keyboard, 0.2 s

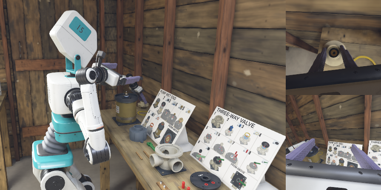R -74 194 1156, 52 7 85, 79 33 -51, 128. L 20 594 2062, 45 83 33, 60 0 -80, 47. Base. Camera 656, 1 25 97, 100 -2 0

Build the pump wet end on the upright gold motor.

L> a4 r45 s9 x10
